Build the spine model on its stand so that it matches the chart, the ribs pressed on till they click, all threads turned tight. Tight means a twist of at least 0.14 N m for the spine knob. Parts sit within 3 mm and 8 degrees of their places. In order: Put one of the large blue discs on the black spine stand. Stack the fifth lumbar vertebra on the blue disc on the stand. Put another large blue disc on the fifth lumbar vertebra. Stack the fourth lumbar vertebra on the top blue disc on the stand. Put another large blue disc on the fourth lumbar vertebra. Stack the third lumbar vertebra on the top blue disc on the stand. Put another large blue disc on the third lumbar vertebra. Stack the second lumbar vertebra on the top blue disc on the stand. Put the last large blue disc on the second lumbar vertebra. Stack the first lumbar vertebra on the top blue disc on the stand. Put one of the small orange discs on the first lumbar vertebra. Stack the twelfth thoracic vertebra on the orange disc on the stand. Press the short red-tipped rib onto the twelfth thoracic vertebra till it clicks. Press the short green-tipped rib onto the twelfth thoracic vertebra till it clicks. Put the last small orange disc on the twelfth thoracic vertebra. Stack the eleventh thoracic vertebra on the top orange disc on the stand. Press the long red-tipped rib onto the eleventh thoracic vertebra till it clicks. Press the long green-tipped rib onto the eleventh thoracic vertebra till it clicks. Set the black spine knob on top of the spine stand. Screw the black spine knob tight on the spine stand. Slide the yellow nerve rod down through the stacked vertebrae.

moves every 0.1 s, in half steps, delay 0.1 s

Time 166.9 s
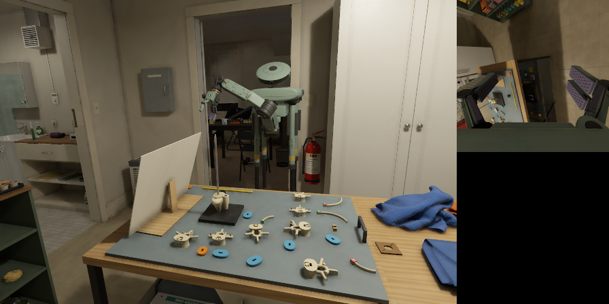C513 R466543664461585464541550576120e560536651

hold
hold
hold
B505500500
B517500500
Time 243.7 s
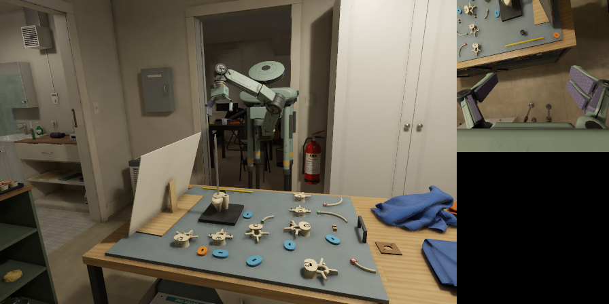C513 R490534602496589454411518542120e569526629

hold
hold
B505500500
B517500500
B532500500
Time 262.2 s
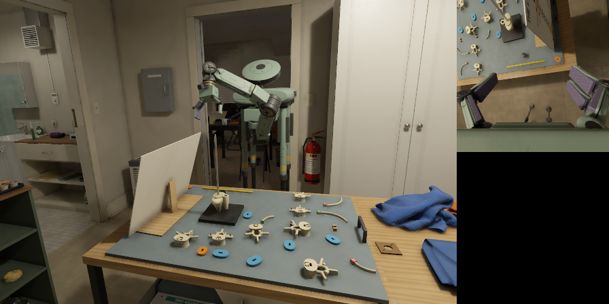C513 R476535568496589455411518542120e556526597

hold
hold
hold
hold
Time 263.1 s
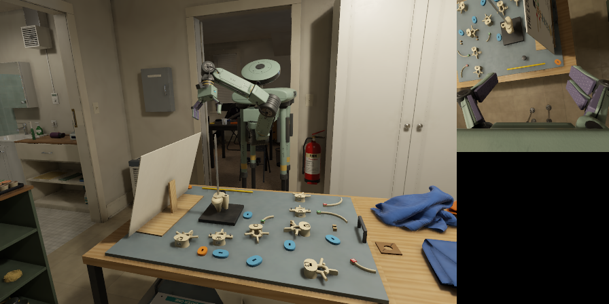C513 R475534566496589454411518542120e555526594

B468500500
B454500500
B445500500
B441500500
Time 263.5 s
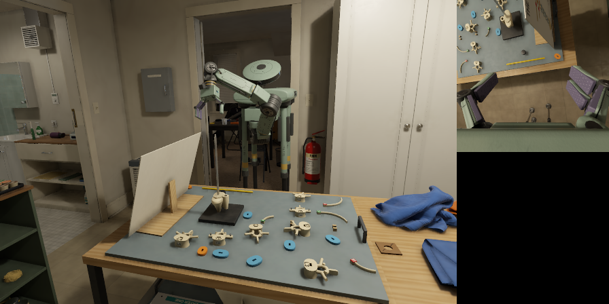C513 R480534579496589455411518542120e561526609

B443500500
B449500500
B462500500
B478500500
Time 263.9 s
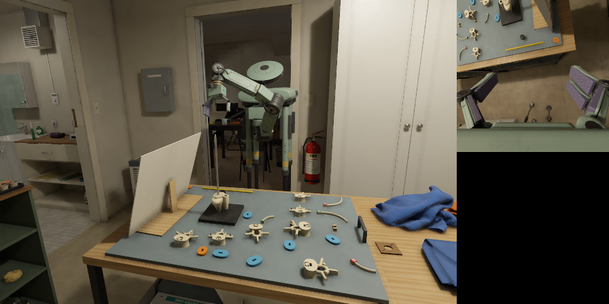C513 R488534601496589454411518542120e568526629

hold
hold
hold
hold
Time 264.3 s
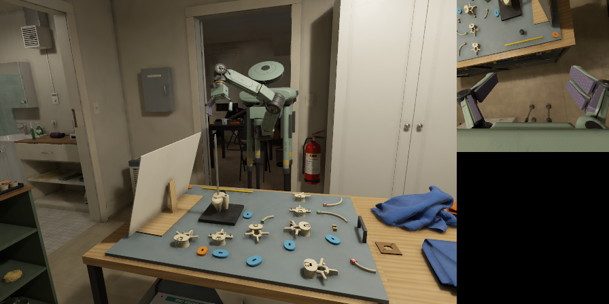C513 R489534603496589454411518542120e568526631

hold
hold
hold
B503500500
B513500500
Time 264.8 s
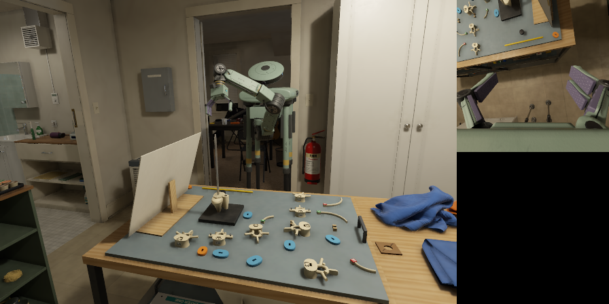C513 R489534603496589454411518542120e568526631

B529500500
B544500500
B554499500
B559499501
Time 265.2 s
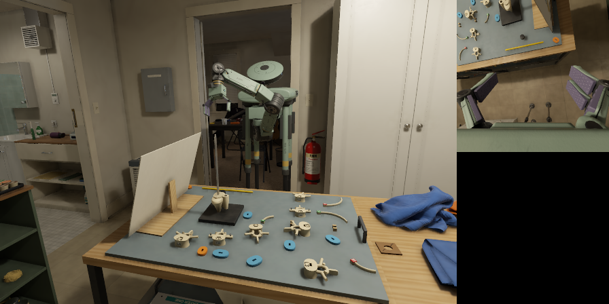C513 R484534592496589454411518542120e563526616

B558499501
B551500500
B539500500
B525500500
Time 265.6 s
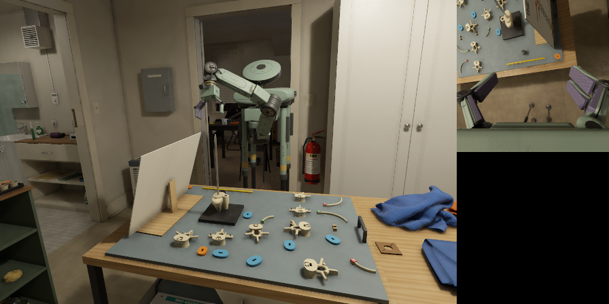C513 R476534569496589455411518542120e555526595

hold
hold
hold
hold
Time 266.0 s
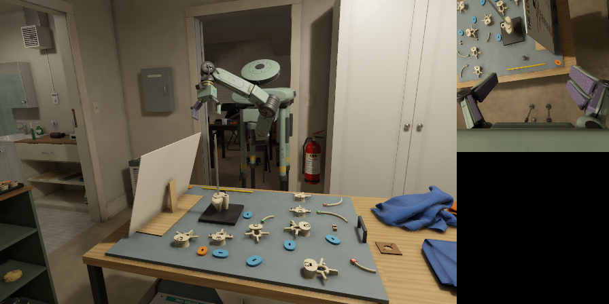C513 R475534566496589455411518542120e554526593

hold
hold
hold
B498500500
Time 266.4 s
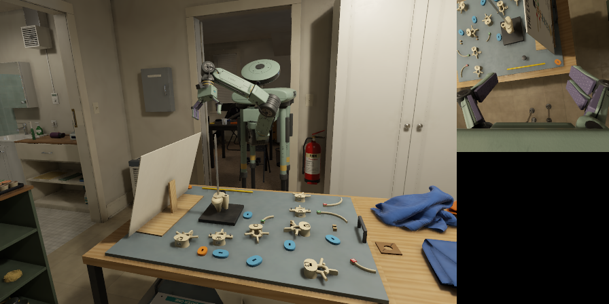C513 R475534566496589454411518542120e555526593

B489500500
B474500500
B459500500
B447500500
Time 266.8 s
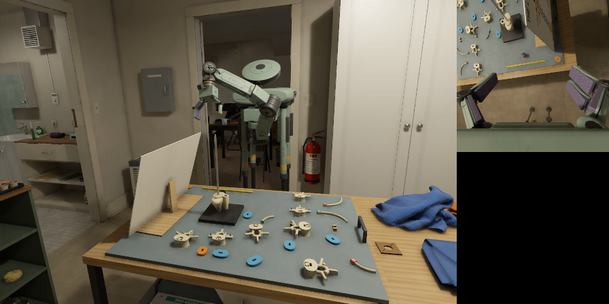C513 R477535572496589455411518542120e556526598

B441500500
B442500500
B447500500
B459500500
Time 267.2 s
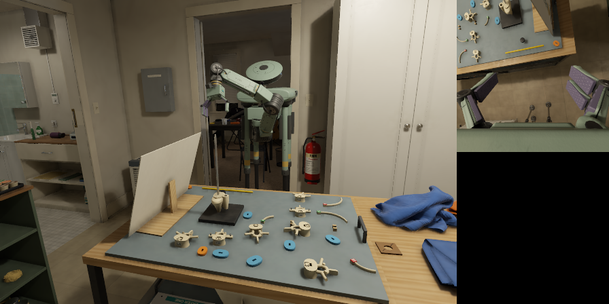C513 R486534597496589454411518542120e566526624

B473500500
hold
hold
hold
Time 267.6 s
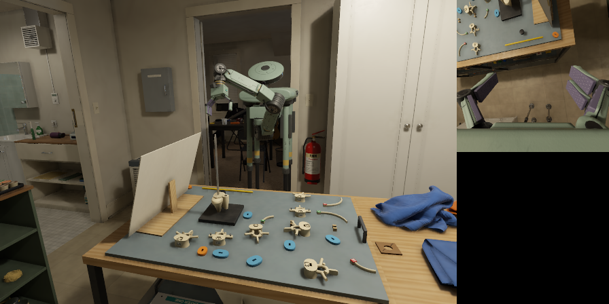C513 R489534604496589454411518542120e568526631

hold
hold
hold
hold
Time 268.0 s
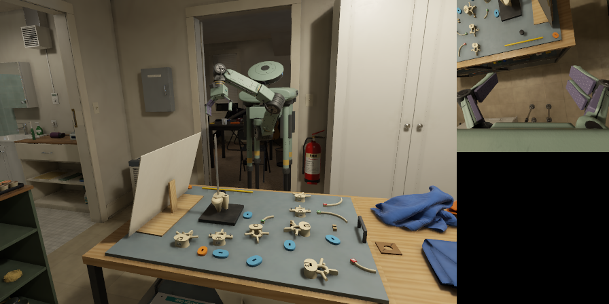C513 R489534603496589454411518542120e568526630

hold
hold
B501500500
B510500500
B524500500
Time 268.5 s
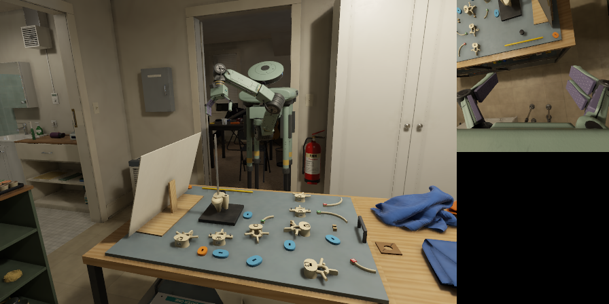C513 R489534603496589454411518542120e568526630

B540500500
B553500500
B560500500
B558500500
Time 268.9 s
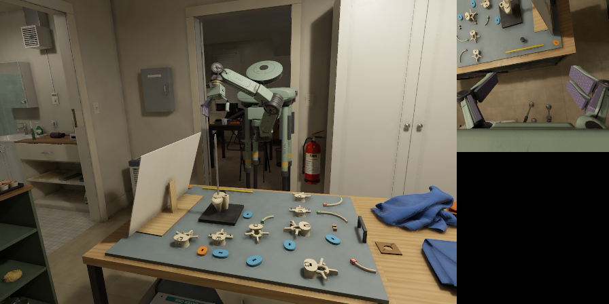C513 R483534587496589454411518542120e561526611

B552500500
B541499500
B527499500
hold
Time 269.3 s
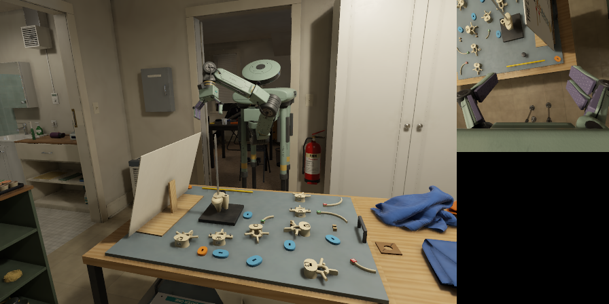C513 R475534567496589455411518542120e555526594

hold
hold
hold
hold
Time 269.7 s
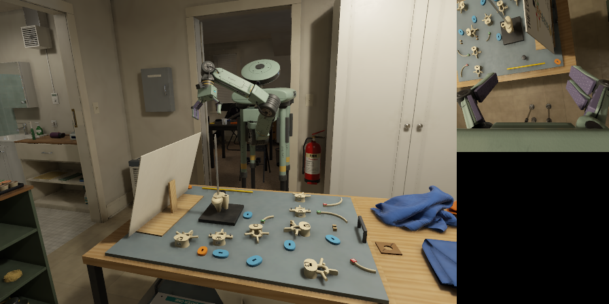C513 R475534567496589454411518542120e554526594

hold
hold
B499500500
B490500500
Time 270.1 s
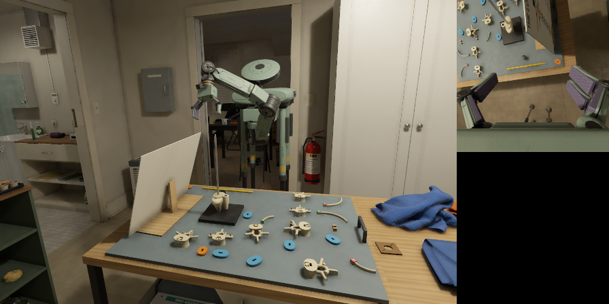C513 R475534567496589454411518542120e555526594

B476500500
B460500500
B448500500
B441500499
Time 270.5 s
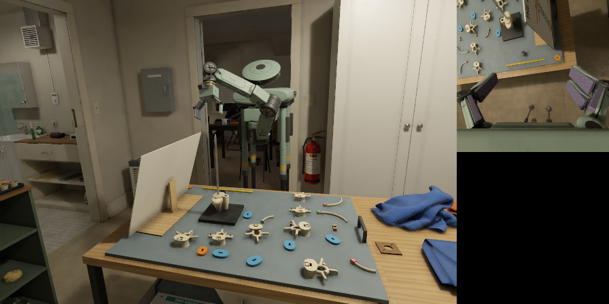C513 R478534574496589455411518542120e557526602

B440500499
B445500500
B456500500
B470500500
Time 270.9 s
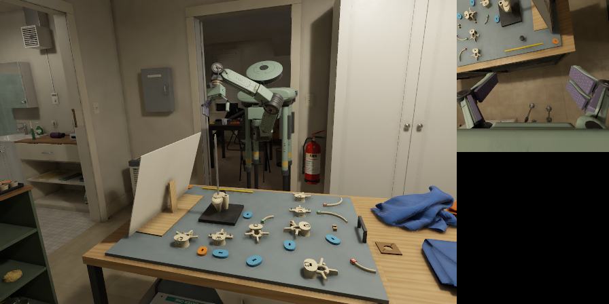C513 R487534600496589454411518542120e567526629

B486500500
hold
hold
hold
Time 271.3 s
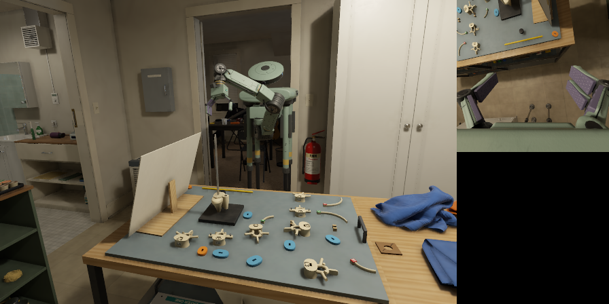C513 R489534605496589454411518542120e568526632

hold
hold
hold
B501500500
B508500500
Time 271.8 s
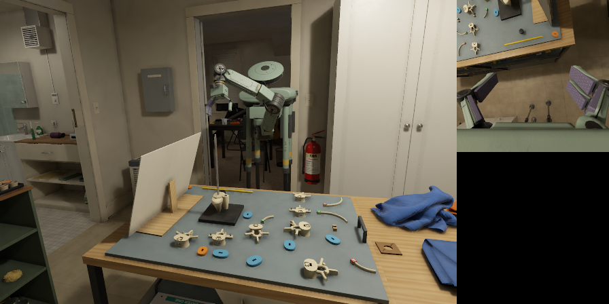C513 R489534605496589454411518542120e568526632

B521500500
B536500500
B550500501
B558500501
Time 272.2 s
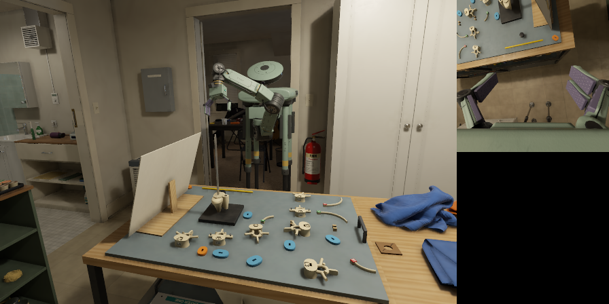C513 R486534598496589454411518542120e566526625

B559500501
B555499500
B546499500
B533500500
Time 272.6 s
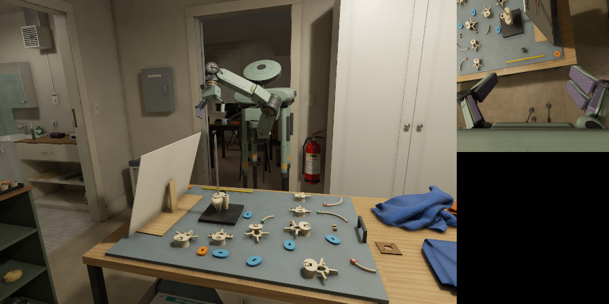C513 R478534575496589455411518542120e558526602

B516500500
hold
hold
hold
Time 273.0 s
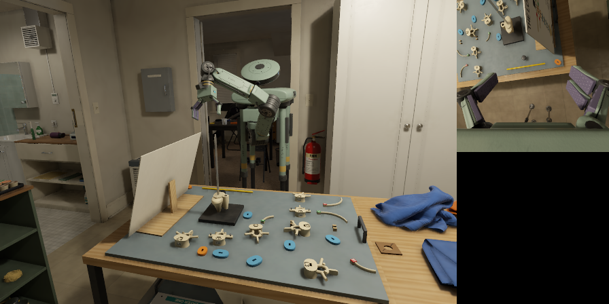C513 R475534567496589455411518542120e554526594

hold
hold
hold
hold
B494500500
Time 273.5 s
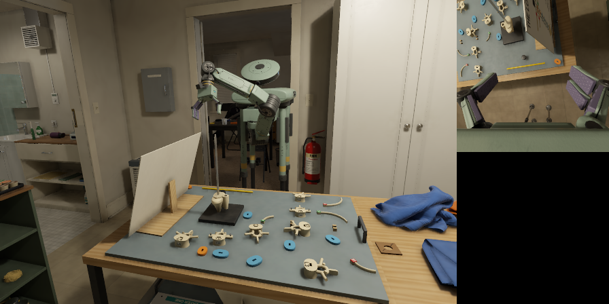C513 R475534567496589454411518542120e555526594

B482500500
B466500500
B453500500
B443500500
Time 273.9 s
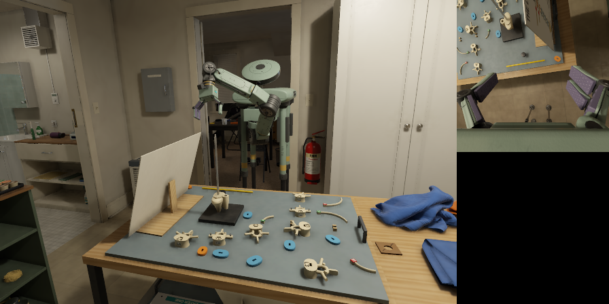C513 R477534573496589455411518542120e557526600

B440500500
B443500500
B453500500
B466500501
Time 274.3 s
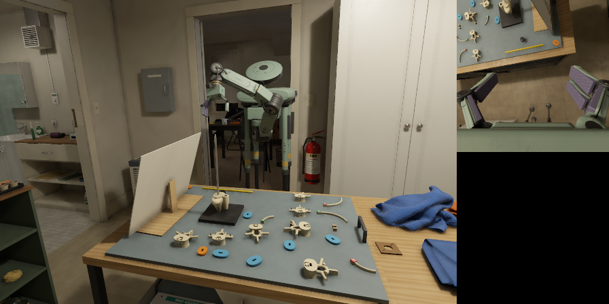C513 R486534598496589454411518542120e566526627

B481500501
hold
hold
hold
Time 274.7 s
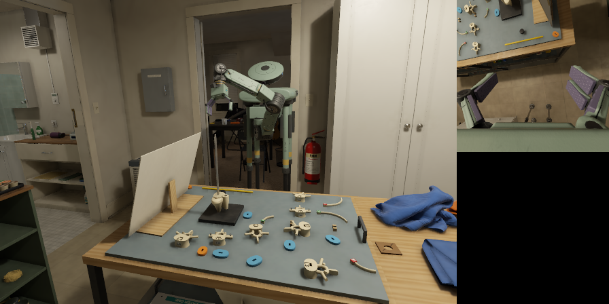C513 R489534605496589454411518542120e569526632

hold
hold
hold
hold
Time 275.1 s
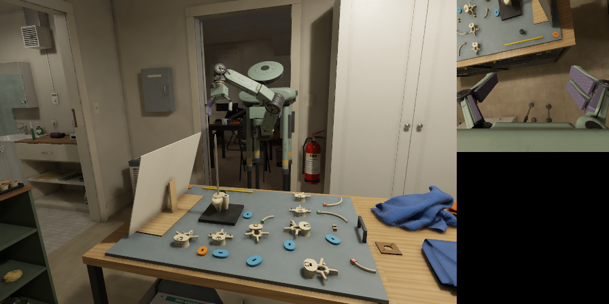C513 R489534604496589454411518542120e568526631

B505500500
B517500500
B533500500
B547499500
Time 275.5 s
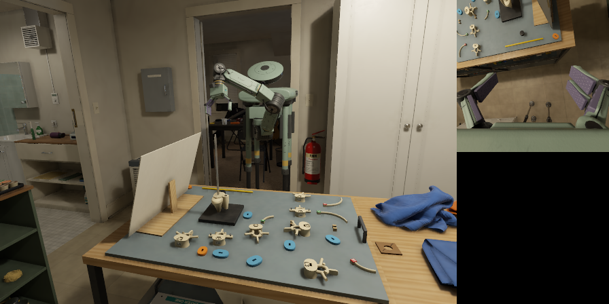C513 R487534599496589454411518542120e566526626

B556499500
B559499500
B557500500
B549500500
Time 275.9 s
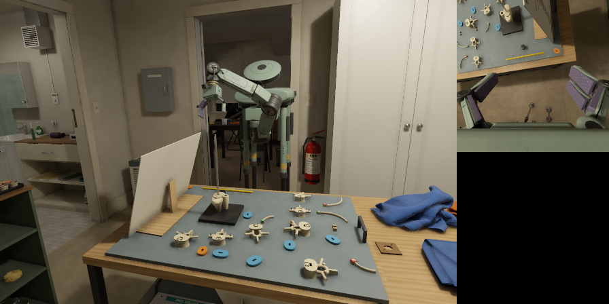C513 R479534579496589454411518542120e560526609

B536500500
B521500500
hold
hold
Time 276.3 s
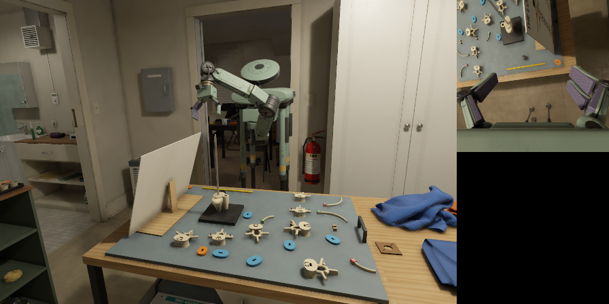C513 R475534566497589455411518542120e554526594

hold
hold
hold
hold
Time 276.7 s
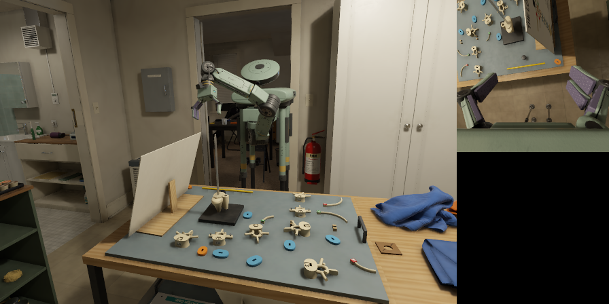C513 R475534567496589454411518542120e554526594

hold
B496500500
B485500500
B469500500
B455500501
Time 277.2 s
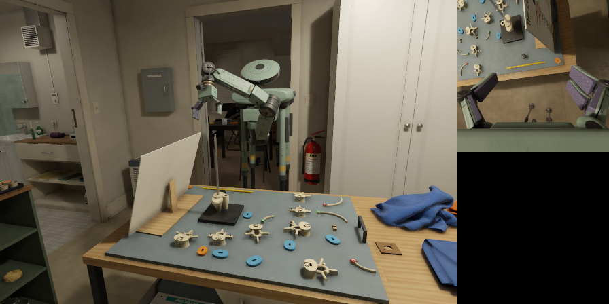C513 R477535571497589455411518542120e556526599

B445500501
B441500501
B443500500
B450500500
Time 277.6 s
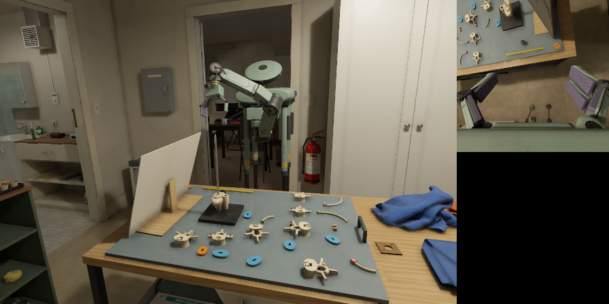C513 R485534594496589454411518542120e565526621

B461500500
B476500501
hold
hold
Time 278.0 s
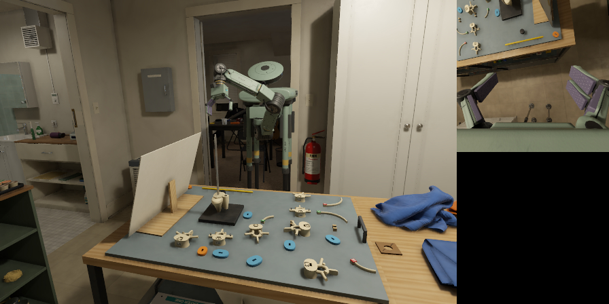C513 R490534605496589454411518541120e569526632

hold
hold
hold
hold
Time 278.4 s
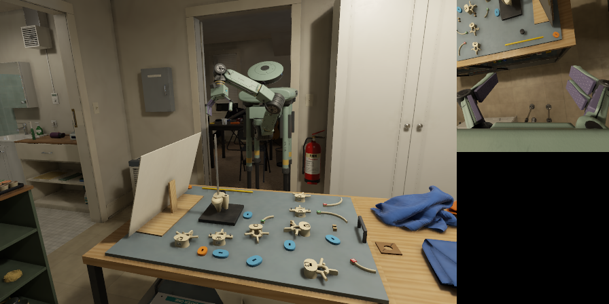C513 R489534604497589454411518541120e568526631

hold
hold
B500500500
B507500500
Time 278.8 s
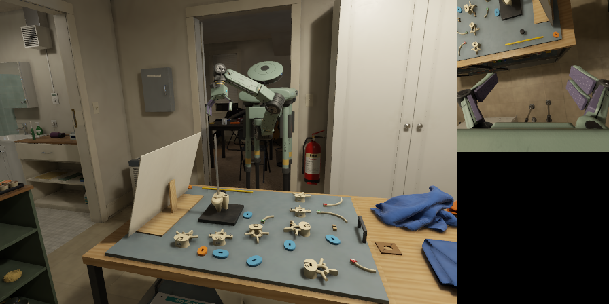C513 R489534604497589454411518541120e568526632

B520500500
B536500500
B549500500
B557499499
